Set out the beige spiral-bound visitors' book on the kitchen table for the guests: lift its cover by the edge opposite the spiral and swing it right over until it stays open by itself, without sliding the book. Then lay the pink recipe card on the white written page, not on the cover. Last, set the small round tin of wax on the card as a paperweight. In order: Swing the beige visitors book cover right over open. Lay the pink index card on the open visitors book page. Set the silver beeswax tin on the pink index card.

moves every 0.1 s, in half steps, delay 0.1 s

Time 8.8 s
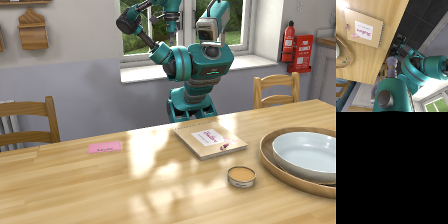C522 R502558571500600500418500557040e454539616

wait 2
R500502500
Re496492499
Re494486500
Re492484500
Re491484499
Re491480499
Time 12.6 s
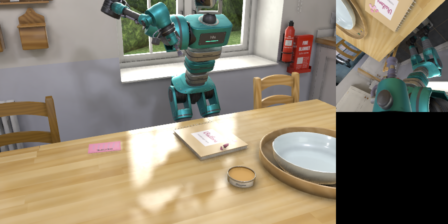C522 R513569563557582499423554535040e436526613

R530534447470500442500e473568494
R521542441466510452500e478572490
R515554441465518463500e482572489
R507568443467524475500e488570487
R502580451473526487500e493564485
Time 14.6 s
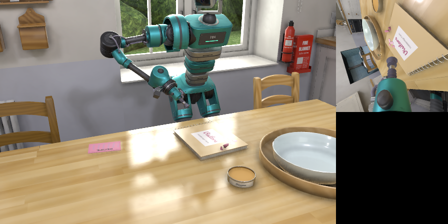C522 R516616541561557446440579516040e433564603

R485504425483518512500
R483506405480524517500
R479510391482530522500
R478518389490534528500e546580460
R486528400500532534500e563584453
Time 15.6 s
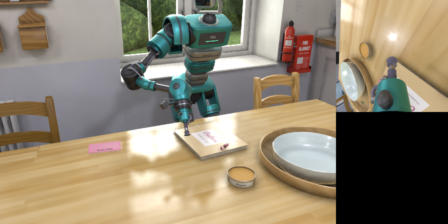C522 R517629502509581442416538540040e464597581

R560518513539480519500e579518465
R552510517533480513500e563510474
R536504516523484507500e543504484
R519500509511492503500
hold
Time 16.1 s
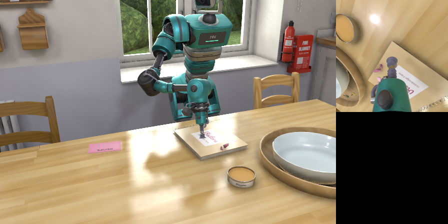C522 R529632506507594467408519533040e479600575

R502500499
R500500500
hold
R499502498
R499508496503500501500
R501516496509500501500
R503520495516500503500
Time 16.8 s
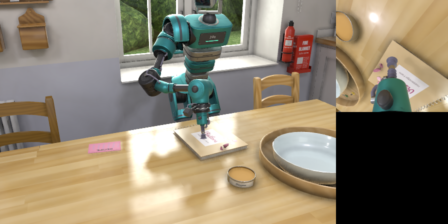C522 R529633505506595468408518534040e480599574

R503522495520500504500
R500524494523500506500
R500524494522500504500
R501522496518500503500
R499524498511500503460
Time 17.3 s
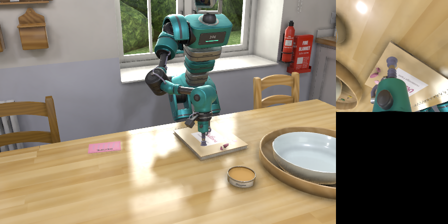C522 R529640503503599487407508536040e489597570

R499528498507500502500
R499528498
R502522499
R500514500
R500508500
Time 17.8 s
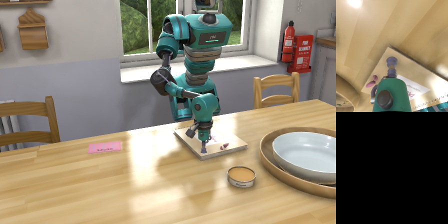C522 R529646503502600491407505537000e493597570

hold
hold
R500504500
R500498500497500499500
R500488500493500498500
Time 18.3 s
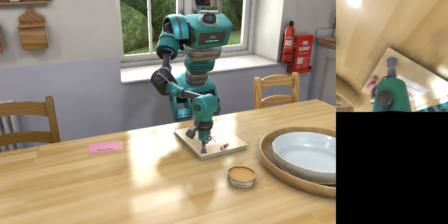C522 R529646503502600492407505537000e493597570

R500476500488500495500
R500468500486500494500
R499466503483500493500
R499464503482500491500
R497472503487500493500
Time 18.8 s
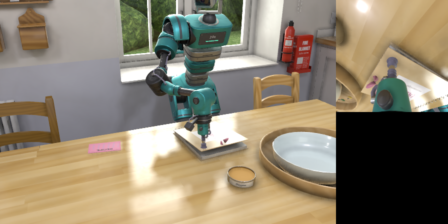C522 R529639503507598480408514536000e484599572

R499484503492500496500
hold
hold
R498492501495500497500
R499482503491500497500
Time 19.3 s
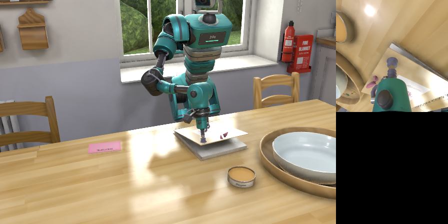C522 R529635504509597476408518535000e481599573

R496466508484500495500
R495452512478500490500
R491442519473500487500
R489438524469500487500
R486438529468500485500
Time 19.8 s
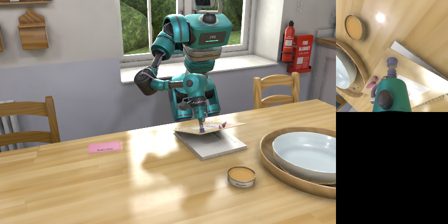C522 R527623507517589457410532530000e469599579

R485438534468500485500
R483442539469498487500
R481444541469498487500
R479448546469500487500
R478452549469500487500
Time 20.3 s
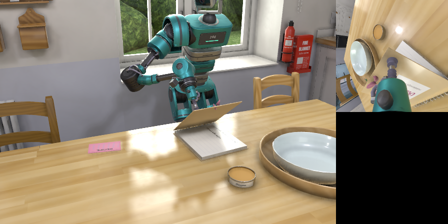C522 R523607518528568432416552517000e453597591

R479458553469500487500e449490558
R477462555469500487500e453494565
R476466558469498489500e457498572
R475468560469498489500e467508583
R473474563469500487500e472508592
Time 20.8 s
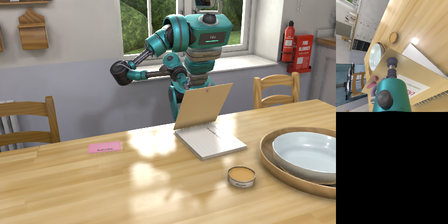C522 R517596533536540416424565498000e441597611

R471478561469502487500e465482588
R472484563469500487500e473484594
R474490565469498487500e502522621
R474494565469500487500e542560648
R473496561469500489500
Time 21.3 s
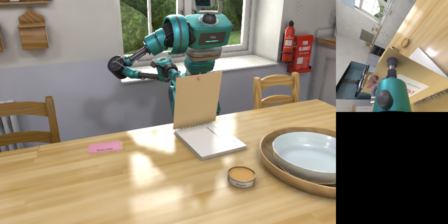C522 R509590551539508408433571477000e440601642

R476502551474500489500
R481506541479500492500
R487506533483500493500
R490504528486500494530
R492504521490500495500
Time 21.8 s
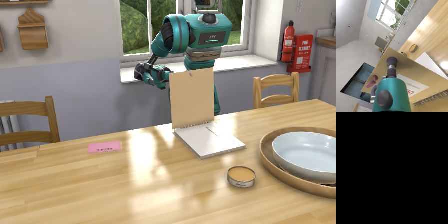C522 R504591563538485409439570462000e473616672

R495504516492498496500
R493508513495492497500
R493514511498484501500
R495520510500476500500
R495522510502470499500
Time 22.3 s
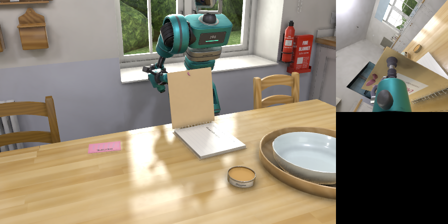C522 R502594567548479415446569452040e478616675

R492526515500466500500
R489530520500464500500
R486532523500464500500
R486534528500464500500
R485540532500464500500
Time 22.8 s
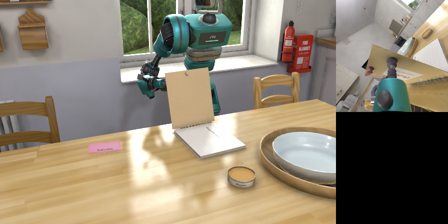C522 R499602572571479433462569438040e468613673

R484546534501464502500
R483550533504464505500
R483552533505466509500
R486550528506468513500
R491548524507470517500
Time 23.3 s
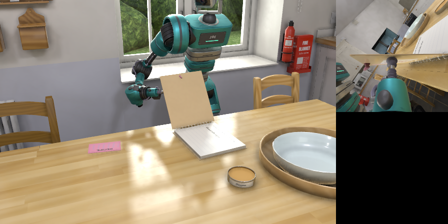C522 R494616582591486462482570431040e457608668

R490544522507470521500
R490540522507472523500
R489538520505472524500
R491538519503472522500
R493538517503472522500
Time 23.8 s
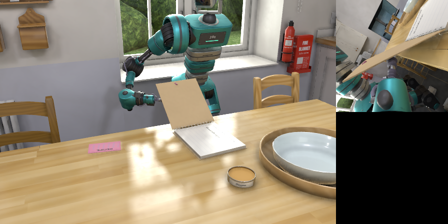C522 R492626587599505485486570430040e446602660

R495540516501474525500
R496540514501474525500
R495540512501472523500
R496538508497472524500
R497538505495474525500
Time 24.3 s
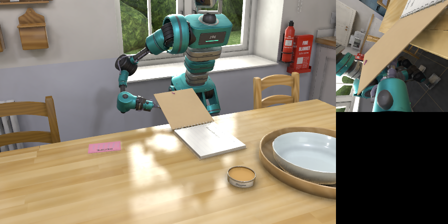C522 R490637591596526511489568428040e440598650

R497538505496482526500
R497536503496490526500
R499532503494496523500
R497528499495500516500
R487518493499500509500
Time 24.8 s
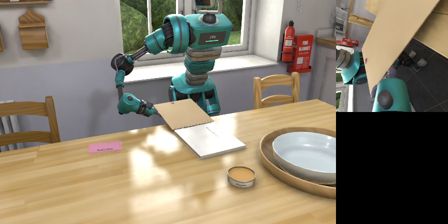C522 R489648592585549520483562423040e438596645

R476508489
R466500484
R461496483
R474498489
hold
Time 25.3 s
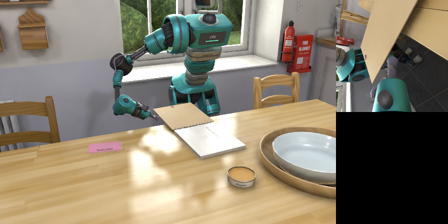C522 R482648589584550520482561423040e437595642

R500500500
hold
R500498500
R497490497
R494478494499502503500
R488462487497506505500
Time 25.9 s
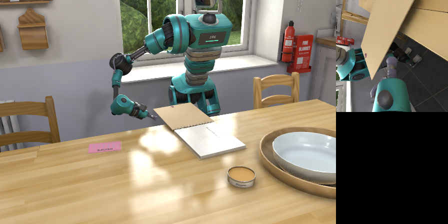C522 R481647588584550520482561423040e436594642

R481450481498512507500
R478448476495522510500
R477450472493528513500
R476450470492530515500
R475450466493532517500
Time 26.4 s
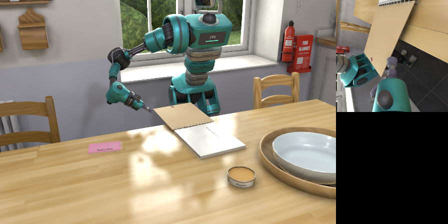C522 R475634582581558502462555426040e434587649

R472450463493532517500
R468450458493532517500
R464450452493532517500
R464448451493532517500
R461448447493532517500
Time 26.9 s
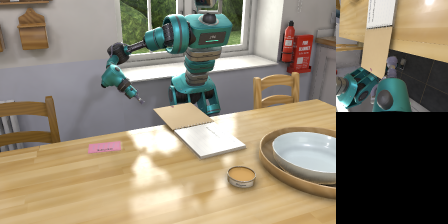C522 R467620570567570475433542438040e432581651

R457448444491532518500
R456446438491532518500
R453444435493532517500
R449444430494528514500
R451446429493524513500
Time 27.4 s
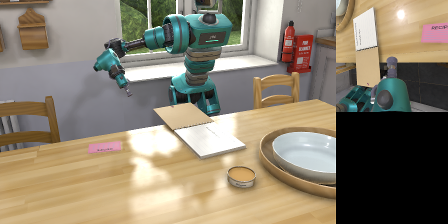C522 R454605554544577453412525459040e429574643

R454452435495518510500
R460458445498510507500
R471470461499504503500
R484482476498502501500
R493492490
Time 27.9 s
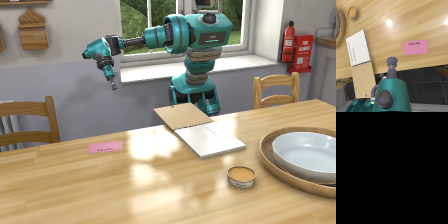C522 R444594539534577446407519469040e427570632

hold
hold
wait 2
R500502500
R500512500e501514497
R500526500503500501500e505536494
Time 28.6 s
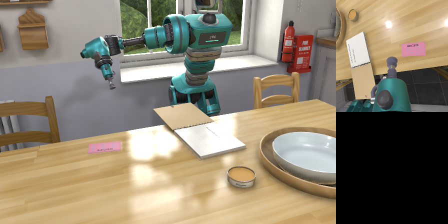C522 R443593538533577446407519469040e427571632

R500538500e506556494
R500548500e507564496
R500556500e508570498
R500550500e508564498
R500540500e506552498
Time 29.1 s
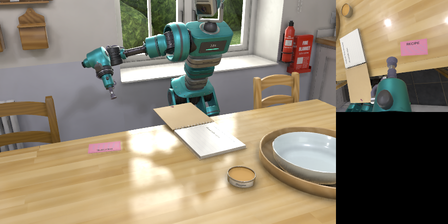C522 R443607538533578447407518469040e429588631

R500532500e504544499
R500534500e503546497
R500538500e503550497
R500540500e506552498
R500536500e506546498
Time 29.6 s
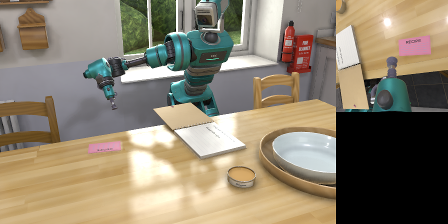C522 R443618538533578447407518469040e430601630

R500532500e504540499
R500522500497500499500e503540497
Re503528495
hold
hold
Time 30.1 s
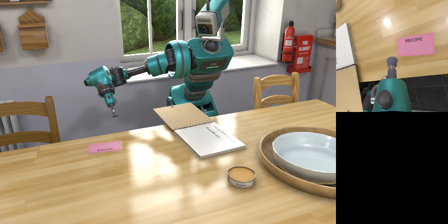C522 R443622538533577446407519469040e431609630

hold
hold
hold
R499506498503502501500
R498518494509506501500e503508489
R496530489513510502500e506518477
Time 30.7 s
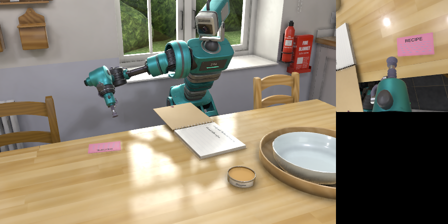C522 R443624538532579448406519472040e431610628

R497542482520516504500e507520469
R493548479525522507500e510522457
R490548476526528511500e512520450
R488544474528532514500e513516448
R483534474526536517500e513510448
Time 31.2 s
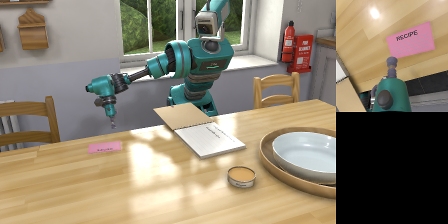C522 R441636532515591462401515497040e434615616

R478524476523538520500e513504448
R477514480519536521500e512500452
R478504482514532519500e511496461
R479500488511528515500e508494470
R485498492505520511500e504494480
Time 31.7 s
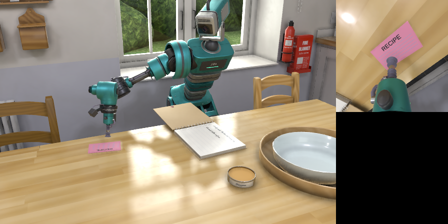C522 R435640527489597477405496530040e437615605

R492498496502510506500e501498491
hold
hold
hold
R499506498502500499500
R497512497505500496500
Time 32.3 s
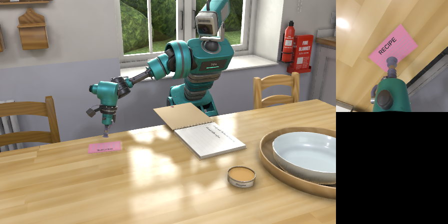C522 R434640526486597479406493534040e437614603

R496514495510500493500
R496516495515500489500
R494516495519500488500
R494518495519500488500
R495516497515500489500
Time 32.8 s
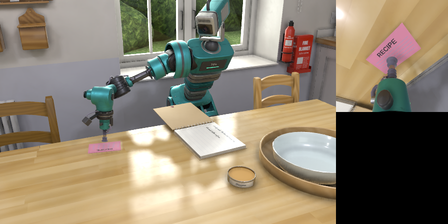C522 R433644525495600494406498534040e439610597

R497516499512500490460
R499522498506500494500
R499526498504500499500
R497520499
R499514498
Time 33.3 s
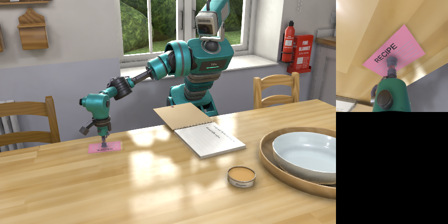C522 R432650524500600500406500534000e441611593

R500508500
hold
hold
R500504500
R500498500
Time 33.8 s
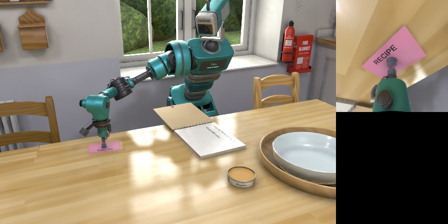C522 R432650524500600500406500534000e441612593

R501490502
R503474503
R503464503
R504468505
R504478505
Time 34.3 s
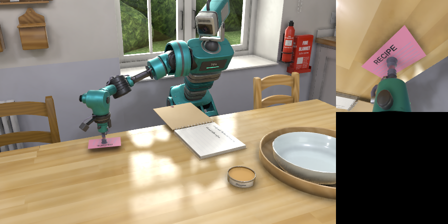C522 R433643525499600500406499534000e440609594

hold
hold
hold
R507494502
R518484503e494486502
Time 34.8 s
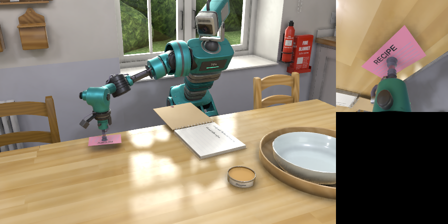C522 R434642525500600500406500534000e439608594

R535476504500498500500e490474503
R554470504499496498500e489464504
R577466505499494498500e490462503
R594466506500494500500e498470492
R601472508502494499500e507492483
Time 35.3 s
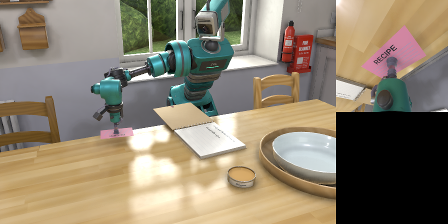C522 R453633527499600500404499529000e437600594

R603478508501492497500e514506477
R605482507499492498500e520510469
R605486507499492498500e523512466
R607490507499492498500e529514459
R607494507499494498500e534512456
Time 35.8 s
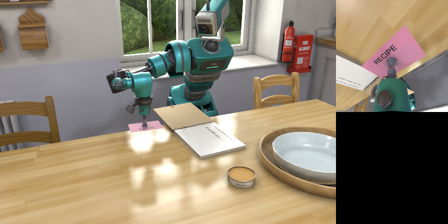C522 R479629529500600500403500523000e443602586

R605496509500494500500e540508452
R605500509502494499500e543504451
R605506507501492497500e547500450
R605510507499492498500e552498450
R605516509500492500500e555500454
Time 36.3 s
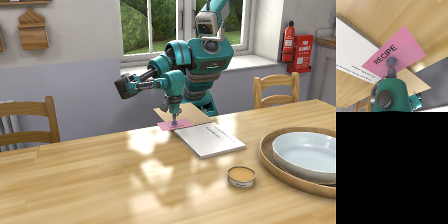C522 R511631531500600500401500516000e455603572

R603522508500492500500e561498454
R594528506499494498500e558510463
R582534508499496498500e558518470
R565540507
R551542503500498500500
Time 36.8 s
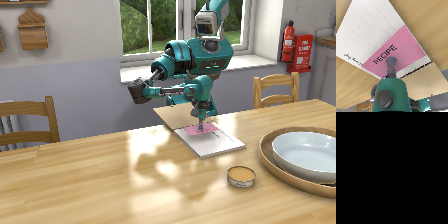C522 R533638533500600500401500512000e471606563

R532542503
R517536501
R508526500
R503516501500500500530
R500508500
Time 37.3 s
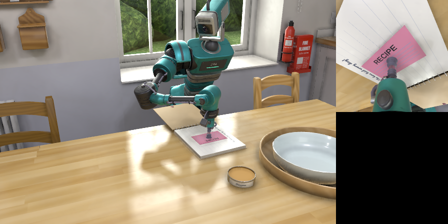C522 R538646533500600500401500511000e475610562

hold
hold
hold
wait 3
R500490500
R499476498
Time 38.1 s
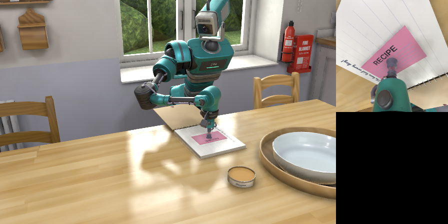C522 R538647533500600500401500511040e475610562

R503456489497500499500
R506442479492500496500
R508444470484500495500
R508452464475500493500
R512460457470500491500
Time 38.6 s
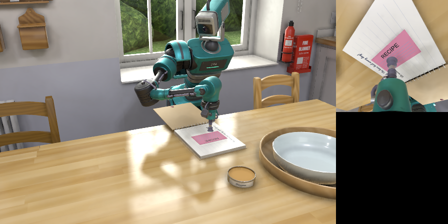C522 R539634528503600491401504511040e475604560

R514466450465500488500
R514472445463500489500
R513476441463500489500
R516482438465500488500
R518488436465500488500
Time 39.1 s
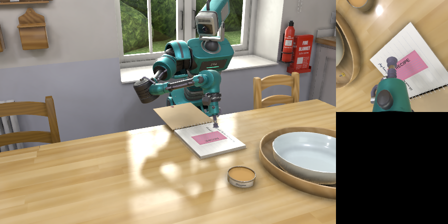C522 R543626513513591460402517507040e475602560

R517494434463500489500
R517498432463500489500
R517502434465500488500
R517506434465500488500
R518512431467500489500
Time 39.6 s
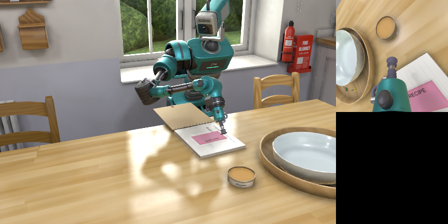C522 R547625495522571432404529499040e477606560

R520520429474500491500
R520528429486500494500
R517532434
R514534445500500500500
R510532459
